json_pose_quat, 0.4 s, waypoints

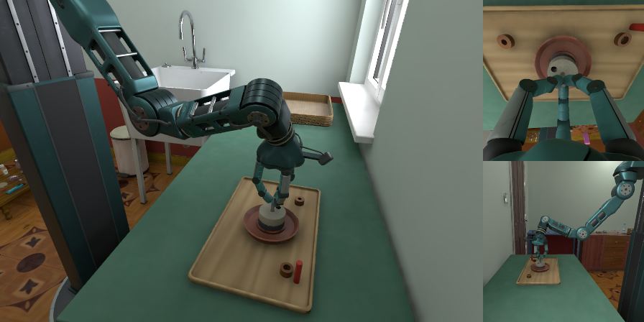R 567 63 851, -2 -3 -100, -31 -95 3, 3, tips 0 -9 152, 8 4 152, -10 6 152. Base. Camera 739 -418 1223, -42 77 -48, 87 48 2
{"arm": {"position": [0.567, 0.063, 0.851], "rotation": [0.014, 0.987, -0.159, -0.009], "gripper": 0.003, "thumb": [0.000, -0.009, 0.152], "index": [0.008, 0.004, 0.152], "middle": [-0.010, 0.006, 0.152]}, "base": [0.000, 0.000, 0.000]}

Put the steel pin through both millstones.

{"arm": {"position": [0.567, 0.062, 0.840], "gripper": 0.000, "thumb": [0.000, 0.001, 0.145], "index": [-0.008, -0.005, 0.142], "middle": [0.006, -0.003, 0.142]}}
